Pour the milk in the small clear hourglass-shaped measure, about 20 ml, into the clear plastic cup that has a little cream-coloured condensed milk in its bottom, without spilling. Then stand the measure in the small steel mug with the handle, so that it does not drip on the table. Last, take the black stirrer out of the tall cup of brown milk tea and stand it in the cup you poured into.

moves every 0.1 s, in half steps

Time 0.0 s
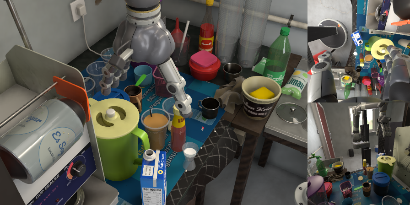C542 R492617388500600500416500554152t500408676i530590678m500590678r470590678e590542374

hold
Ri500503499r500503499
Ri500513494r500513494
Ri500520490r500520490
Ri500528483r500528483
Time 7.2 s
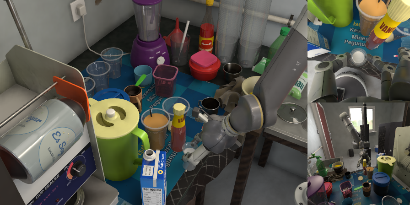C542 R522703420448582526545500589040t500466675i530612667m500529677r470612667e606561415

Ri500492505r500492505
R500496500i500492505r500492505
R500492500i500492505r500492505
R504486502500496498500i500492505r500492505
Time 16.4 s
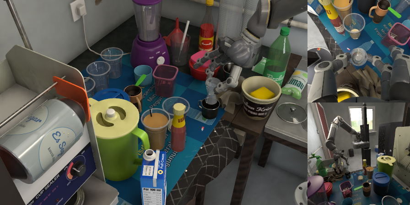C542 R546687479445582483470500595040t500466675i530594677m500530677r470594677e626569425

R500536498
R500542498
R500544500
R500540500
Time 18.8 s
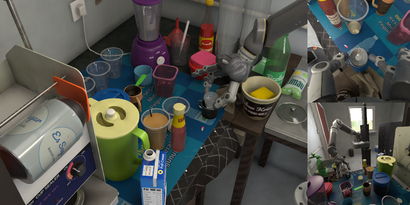C542 R546702479445582483470499595059t500458676i530614666m500540678r470614666e626578431

Rr500510492
hold
Ri500503498
hold
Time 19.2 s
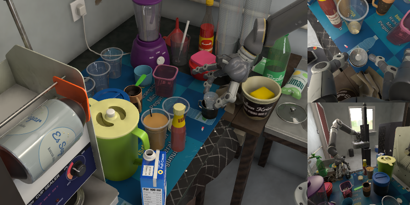C542 R546702479445582483470499595059t500458676i530624658m500540678r470624658e626578431

Rr500501499
R500496500
R500490500
R500480500
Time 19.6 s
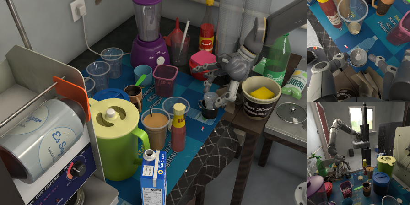C542 R546700479445582484470499595059t500458676i530625657m500540678r470623658e626578431

R500470498r500502498
R500456498
R502442500
R502440500
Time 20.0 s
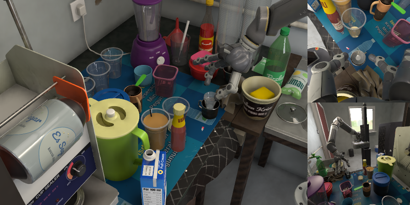C542 R546690479445582484471499596059t500458676i530625657m500540678r470623659e627572427

R500446500
R498460500
R500474500
R500488500
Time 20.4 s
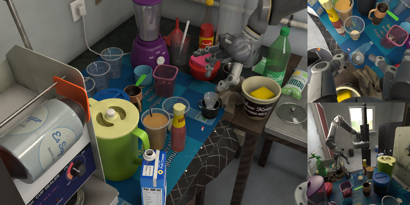C542 R546682479445582484470499596059t500458676i530625657m500540678r470623659e627567423

hold
R500500500
hold
hold
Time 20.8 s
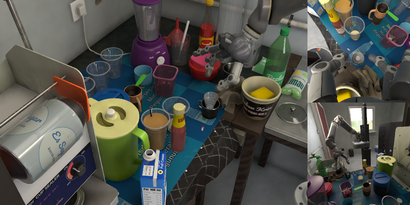C542 R546682479445582483470499595059t500458676i530625657m500540678r470623659e627567423

Rt500492503m500508502
Rt500476505m500524504
Rt500461503m500537503
Rt500459498m500536499
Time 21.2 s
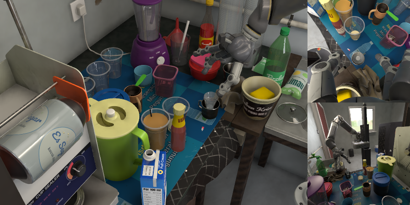C542 R546682479445582483470499595115t500431681i530625657m500569682r470623659e627567423

Rt500472497m500528496
hold
Rt500491497
Rt500495498
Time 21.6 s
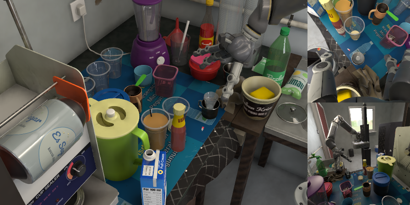C542 R546682479445582483470499595152t500409677i530625657m500590678r470623659e627567423

Rt500502499m500497500r500502498
R500498500500502500500t500511499m500489500
R498498500498506498500m500489499
R494498497498510496500t500509499m500490499
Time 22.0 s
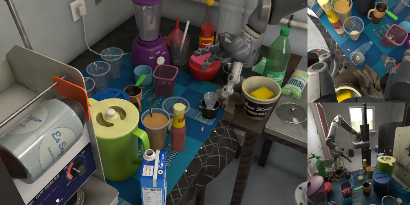C542 R546682479446582484473501596136t500418676i530625657m500578678r470622659e626566423

R490500495497514494500t500508499m500490499
R489498491497520492500t500507500m500488500
R485498490497522490500t500507500m500488500
R481498490495522487500t500507499m500487500
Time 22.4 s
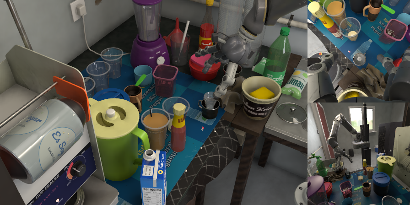C542 R543682478449586490488505599115t500426676i530625657m500565678r470622660e621563419

R475498488495522487500t500507499m500487500
R473496487495524487500t500508499m500488500
R471496483495524489500t500508500m500488500
R468498483497522490500t500509500m500488494
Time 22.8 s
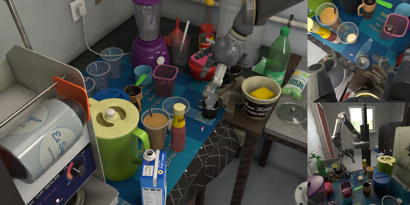C542 R537681475455589495507510599091t500435676i530625657m500550678r470622660e612559415

R466498483497522488500t500510500m500488490
R464498482495522487500t500510500m500487483
R462496480495522487500t500510500m500488487
R460498480497522488500t500510500m500489493
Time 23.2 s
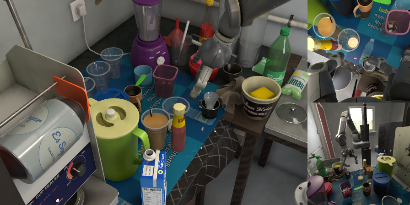C542 R529681471463593498525512596063t500446676i530625657m500533661r470622660e602557409

R458498478497522490500t500512493m500490498
R458498478495522489500t500512488m500495499
R458498480495522487500t500512485m500495500
R458498478497522488500t500512487m500495500
